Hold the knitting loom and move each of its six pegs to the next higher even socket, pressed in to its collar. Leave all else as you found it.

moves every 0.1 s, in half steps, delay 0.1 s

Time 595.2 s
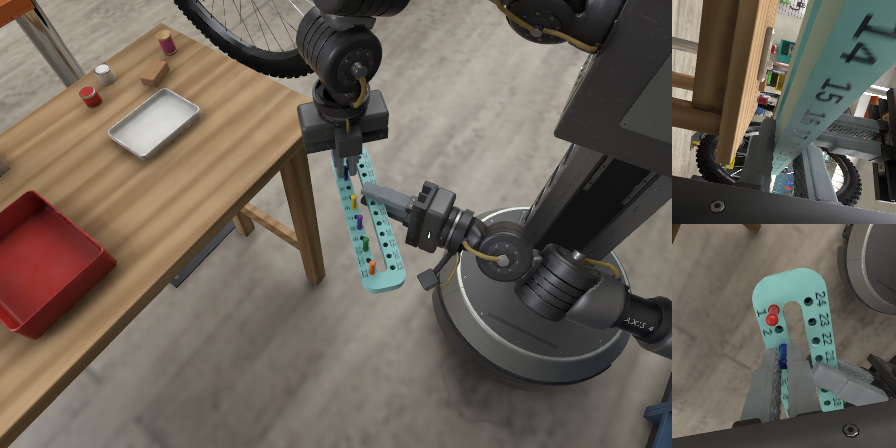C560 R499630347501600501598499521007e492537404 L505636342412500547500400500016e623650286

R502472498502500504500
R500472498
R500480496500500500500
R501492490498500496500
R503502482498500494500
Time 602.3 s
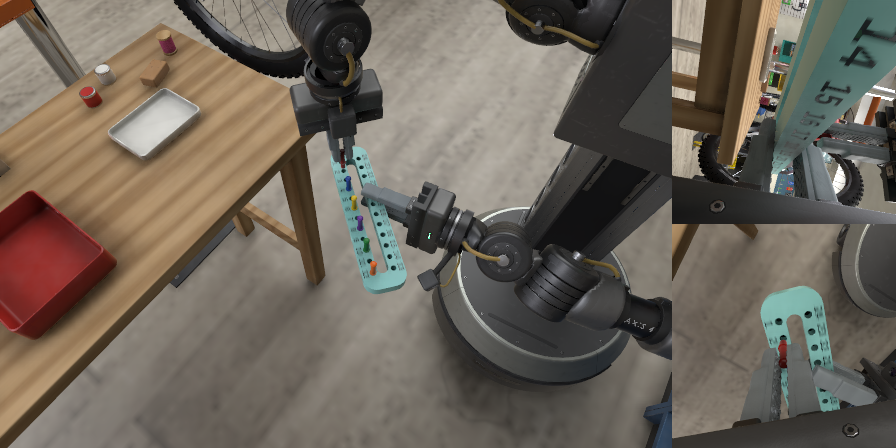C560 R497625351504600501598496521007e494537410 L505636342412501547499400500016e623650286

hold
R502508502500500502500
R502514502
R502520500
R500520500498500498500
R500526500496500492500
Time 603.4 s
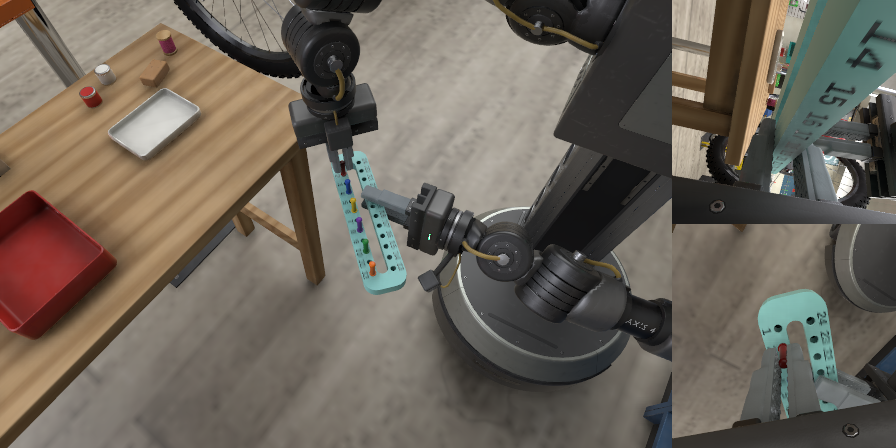C560 R497632351509600498597492522007e490544413 L505638341412505547496400503016e623650285

L500486502
hold
hold
R504498502504500506500
R504488500507500512500
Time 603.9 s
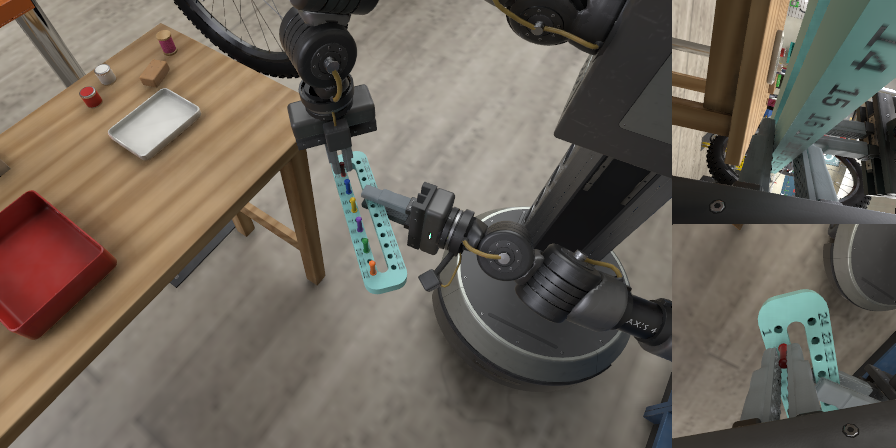C560 R497633351510599497597491522007e490544413 L505638341412505547496400503017e623649285

R506488500507498512500
R504494498504498508525
R502498500
hold
R502502500
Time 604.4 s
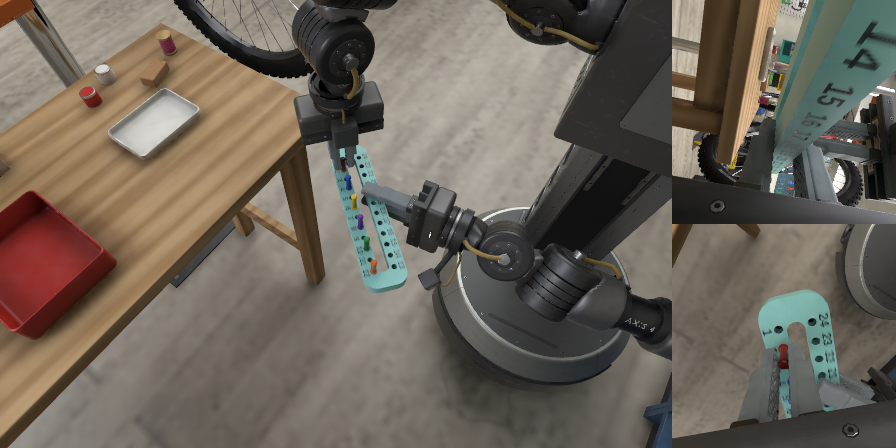C560 R498630351503600501598497522010e492539409 L505636342412501547499400501016e623650285

hold
hold
R502498498500500500540
R509492486500500500540
R519488471500500500530
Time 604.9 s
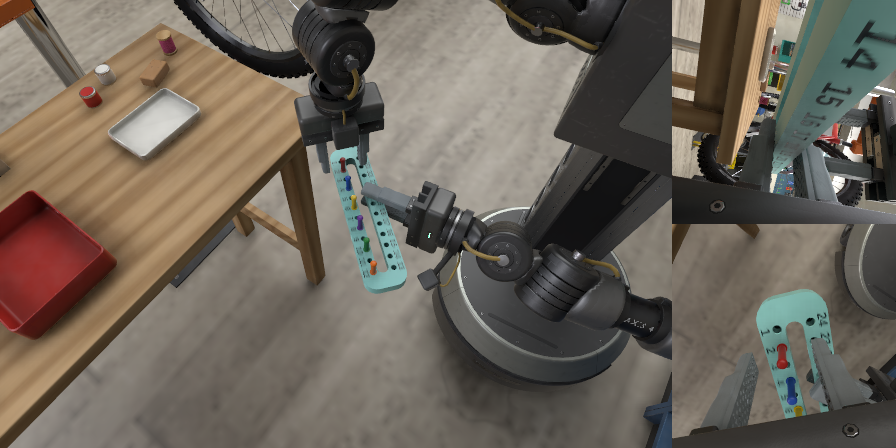C560 R498631351503600501598497522054e492539409 L505636342412501547499400500016e623650286

R526492467
R527500471
R515504483
hold
hold
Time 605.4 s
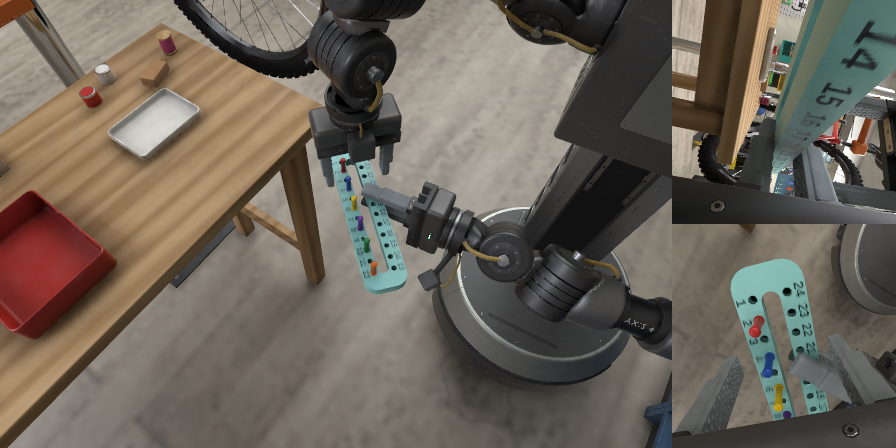C560 R503630345503600501597497522075e493535401 L505636342412501547499400500016e623650286

hold
hold
R502500500
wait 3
R500520500
R500538500
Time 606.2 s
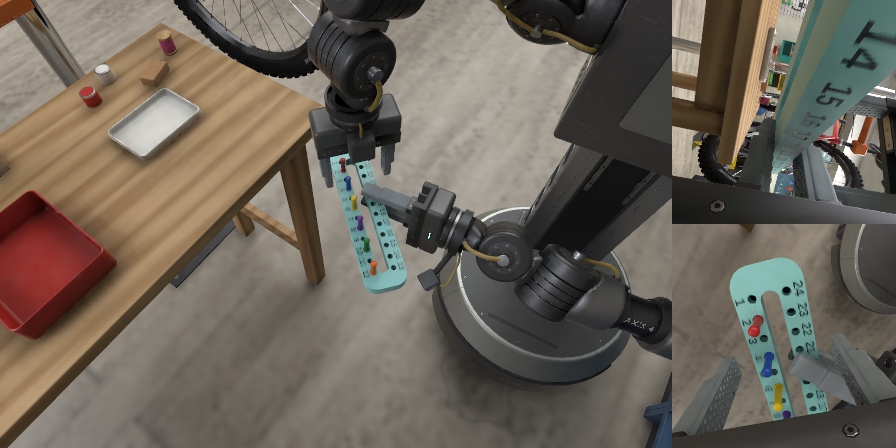C560 R503630345503600501597497522076e493535401 L505636342412501547499400500016e623650286

R500542502
R500530500
R502514500
hold
R502500500
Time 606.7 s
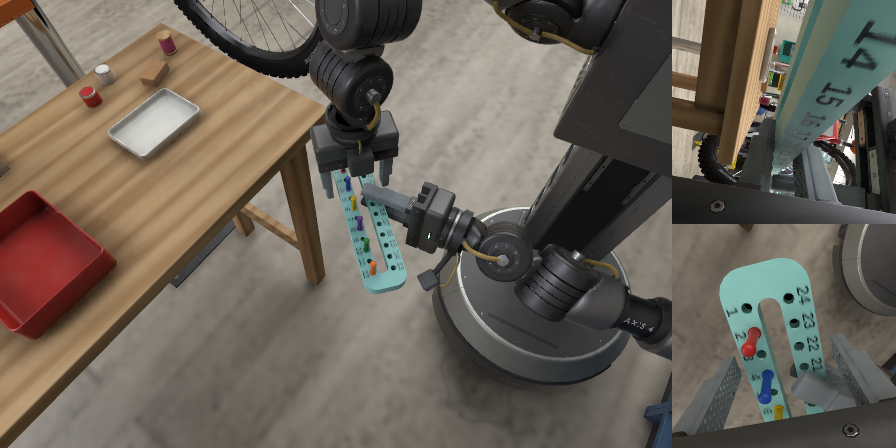C560 R503637345503600501597497522076e491539398 L505636342412501547499400500016e623650286

R500500500498500500469
hold
hold
hold
hold
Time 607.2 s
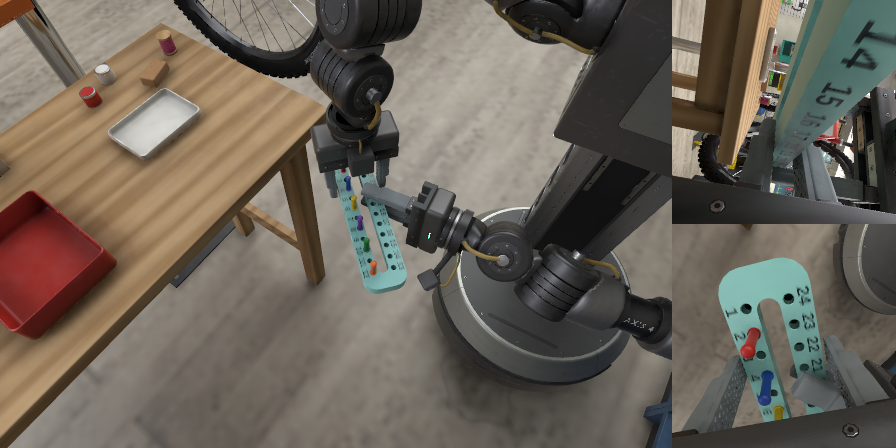C560 R503638345503600500597497522065e490539399 L505636342412501547499400500016e623650286

hold
hold
hold
L500500500500500500524
hold
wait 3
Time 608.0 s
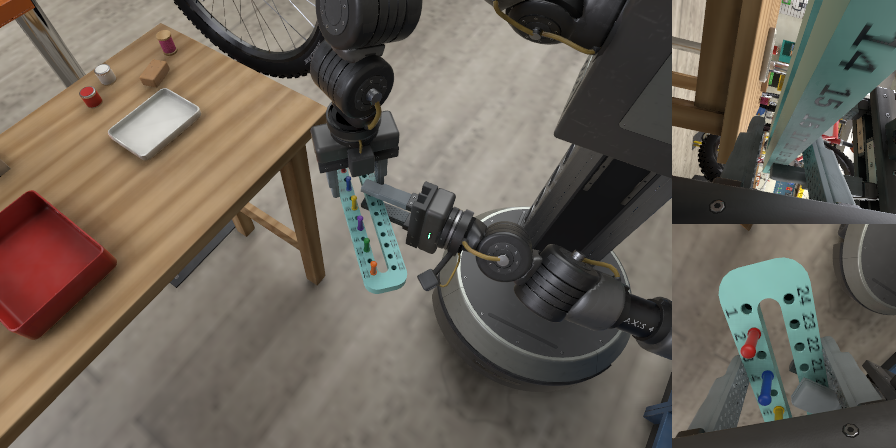C560 R503638345503600500597497522059e490539399 L505637342412501547499400500039e623650286

L502498500
R494498502 L523498489500500500530
R484498509 L560498467
R471498514500492500500 L589500449
R455498516500476500500 L597498445
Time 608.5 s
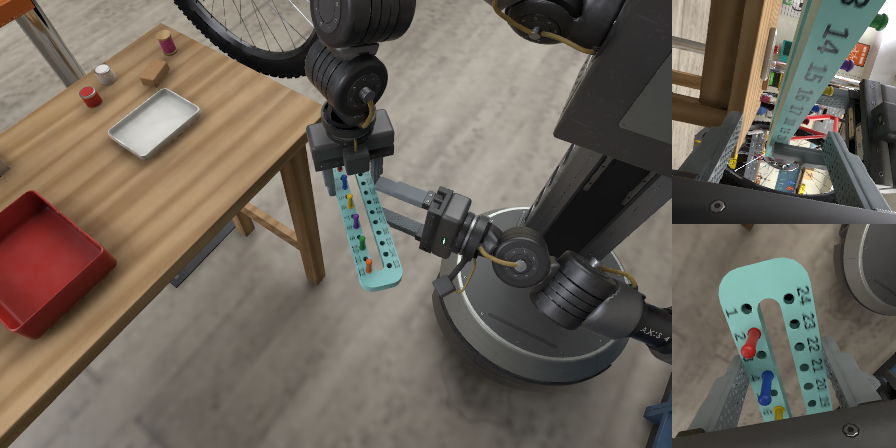C560 R501638346503600500597497522059e490539400 L513636338412502547498400500070e628652282

R443496519500464500500 L578498458
R439496519500458502500 L541500478
R439496517498458502500
R439496513498458502500
R437494511498458502500
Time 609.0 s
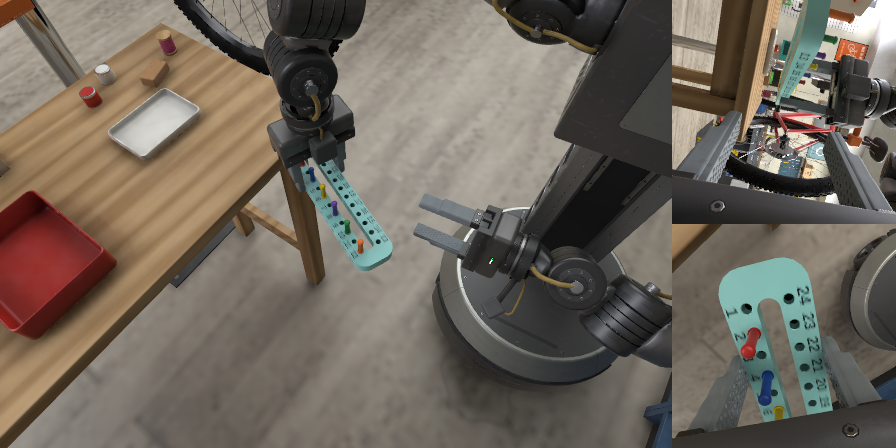C560 R488637350503600501587497549059e489543406 L525636331412502547498400500070e641656274

R436492509500458502500 L500498500
R438492509500458500500
R438494507500458502500
R436494507498458502500
R436494505498458502500
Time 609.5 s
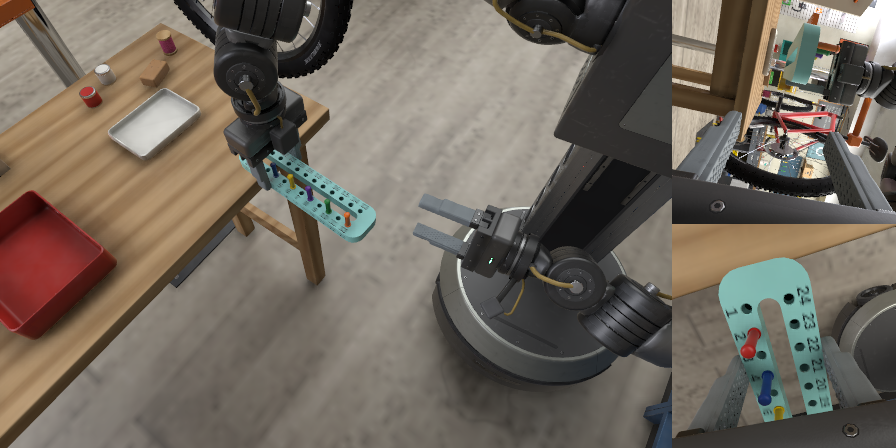C560 R471636352503600501561497579059e489543406 L525636331412501547498400500070e641656274

R436494505498458500500
R438494505500458500500
R438496505500458502500
R436496503498458502500
R436496505498458502500
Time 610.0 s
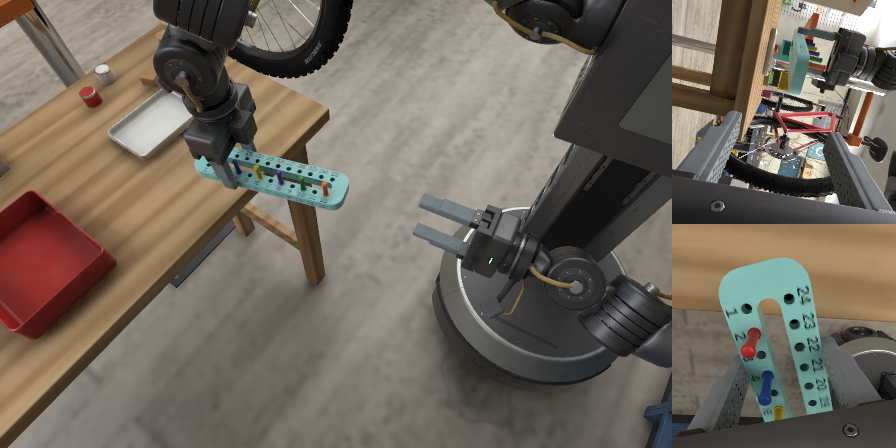C560 R455635353502600501529498596059e489541400 L525636331412501547499400500070e641656274

R436496503498458500500
R436498503500458502500
R436500503500458502500
R438502503500458502500
R438504503498458500500
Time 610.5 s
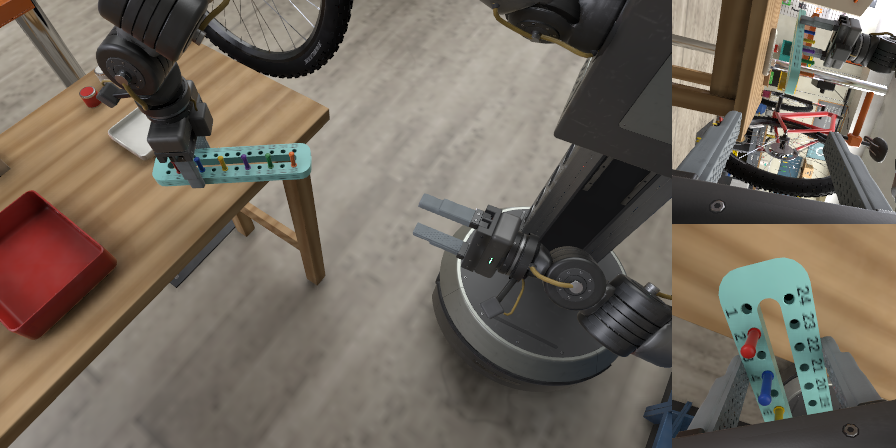C560 R439634354501600501493499600059e488542390 L525636331412501547499400500070e641656274

R436506503498458500500
R438512503498458500500
R440518503500458502500
R444524505500460502500
R450534505498458502500
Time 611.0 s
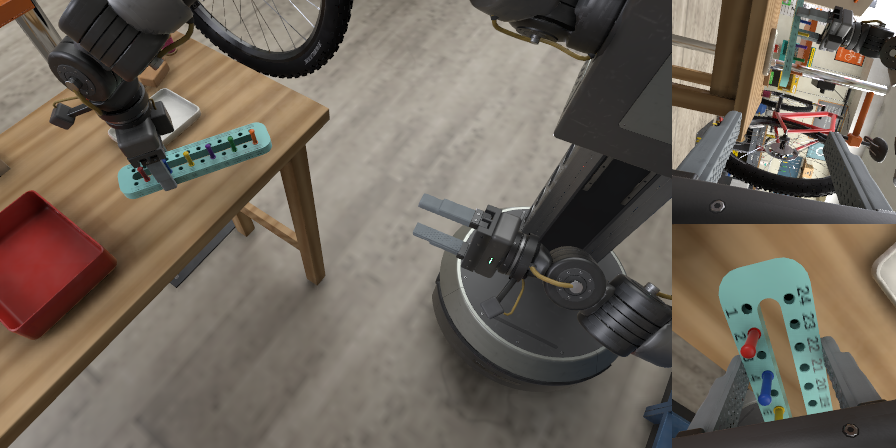C560 R425637355501600501461500592059e485548378 L525636331412502547498400500070e641656274

R460546504498458500500
R474548503498468500500
R488540503500484500500
R496524500
hold
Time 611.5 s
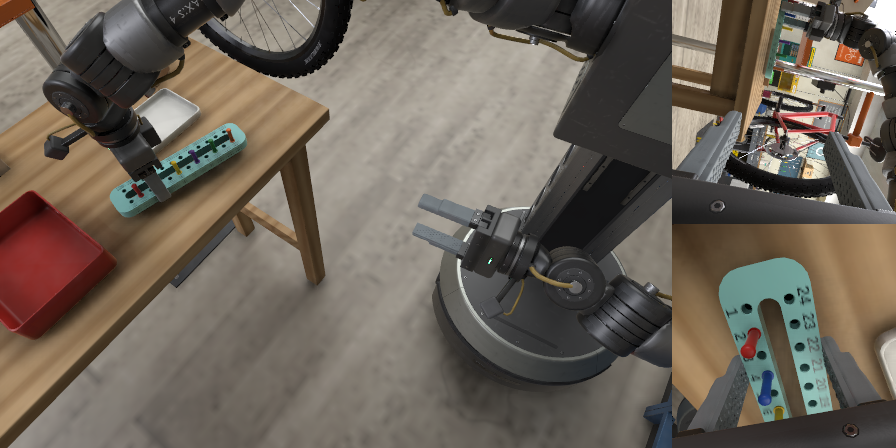C560 R416648355501600500437500577059e482559373 L525636331412502547498400500070e641656274

R502502500
R502500500500500500500
hold
hold
R500506500
R500514500500500502500
